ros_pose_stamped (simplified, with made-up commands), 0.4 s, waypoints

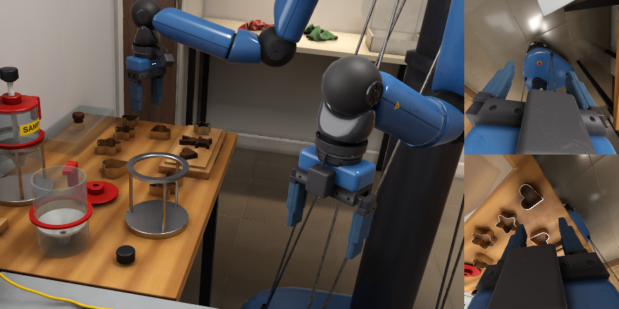R 447 -392 72, -1 1 -100, -84 -54 0, 60. L 339 296 110, 0 0 -100, 42 -91 0, 94. Base. Camera 715 796 507, -36 -83 -42, -93 37 8
right_pose: {position: {x: 0.4470, y: -0.3918, z: 0.0720}, orientation: {x: -0.878, y: 0.478, z: 0.005, w: 0.001}}
right_gripper: {position: 0.0601}
left_pose: {position: {x: 0.3386, y: 0.2959, z: 0.1102}, orientation: {x: -0.976, y: -0.217, z: -0.002, w: 0.001}}
left_gripper: {position: 0.0940}
base: {forward: 0.0000, left: 0.0000, turn_left: 0.000}

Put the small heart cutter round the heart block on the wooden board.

right_pose: {position: {x: 0.4776, y: -0.4232, z: 0.0540}, orientation: {x: -0.810, y: 0.586, z: -0.001, w: 0.001}}
left_pose: {position: {x: 0.3390, y: 0.2960, z: 0.1093}, orientation: {x: -0.976, y: -0.217, z: -0.002, w: 0.001}}
base: {forward: 0.0001, left: 0.0003, turn_left: 0.000}
